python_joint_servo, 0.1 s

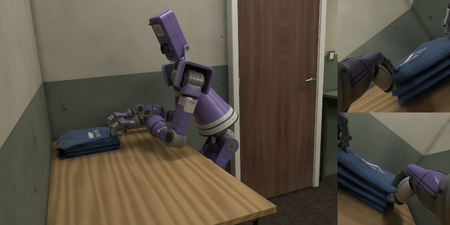R joints 16 19 10 119 40 -36 -18, 517 -250 879, 60 13 -79, 77 16 62, 28, tips 16 27 124, 21 70 125, 4 70 125, -12 66 122. L joints 46 9 -64 110 -49 -82 67, 492 -37 884, 62 6 -78, -78 -8 -63, 29, tips 15 -26 124, 21 -70 125, 4 -71 125, -12 -67 121. Torso joints 425. Base. Camera 442 1669 1361, -16 -96 -21, -98 17 -7
right.servo_j([0.282, 0.340, 0.174, 2.071, 0.703, -0.635, -0.307])
right.gripper.move(0.028)
right.move_thumb(0.016, 0.027, 0.124)
right.move_index(0.021, 0.070, 0.125)
right.move_middle(0.004, 0.070, 0.125)
right.move_ring(-0.012, 0.066, 0.122)
left.servo_j([0.802, 0.159, -1.110, 1.928, -0.851, -1.429, 1.173])
left.gripper.move(0.029)
left.move_thumb(0.015, -0.026, 0.124)
left.move_index(0.021, -0.070, 0.125)
left.move_middle(0.004, -0.071, 0.125)
left.move_ring(-0.012, -0.067, 0.121)
torso.move(0.425)
base.move(0.000, 0.000, 0.000)

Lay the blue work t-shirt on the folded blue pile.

right.servo_j([0.282, 0.340, 0.173, 2.069, 0.703, -0.634, -0.308])
right.gripper.move(0.042)
right.move_thumb(0.013, 0.015, 0.124)
right.move_index(0.021, 0.072, 0.125)
right.move_middle(0.004, 0.072, 0.125)
right.move_ring(-0.012, 0.072, 0.122)
left.servo_j([0.802, 0.157, -1.111, 1.926, -0.851, -1.430, 1.173])
left.gripper.move(0.038)
left.move_thumb(0.015, -0.020, 0.124)
left.move_index(0.021, -0.073, 0.125)
left.move_middle(0.004, -0.072, 0.125)
left.move_ring(-0.013, -0.072, 0.122)
